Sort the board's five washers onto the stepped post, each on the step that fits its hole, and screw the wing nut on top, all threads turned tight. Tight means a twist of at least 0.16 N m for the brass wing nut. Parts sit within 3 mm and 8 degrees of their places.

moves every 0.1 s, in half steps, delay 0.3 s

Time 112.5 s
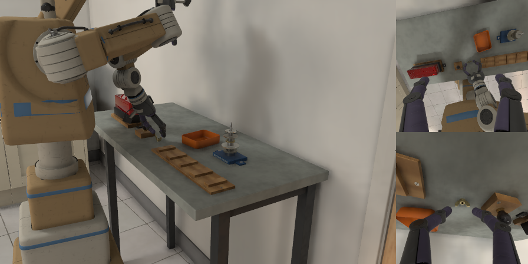C518 R464600561535587535428500570039t500472646i500527647e473508510 L472521578500600500540500408126t500575646i500426647e408463580

R498500500
hold
hold
Rt500505500i500495500
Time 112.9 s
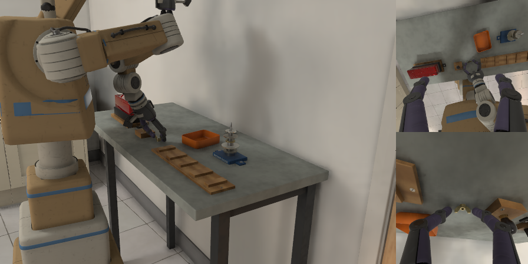C518 R464603561535587536428500570039t500472646i500527647e474513510 L472521578500600500540500408126t500575646i500426647e408463580

hold
Ri500495500
Rt500505500i500495500
Rt500501500i500499500
Rt500504499i500494498
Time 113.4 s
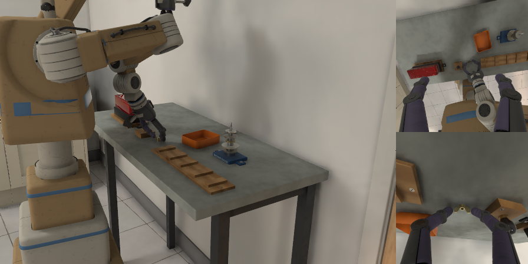C518 R464603561535587536428500570031t500476646i500524647e474513510 L472521578500600500540500408126t500575646i500426647e408463580

Rt500506497i500489496
Rt500509497i500486495
Ri500488496
Ri500488497
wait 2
R497478497i500487496
R499456498
R500432500e498442485
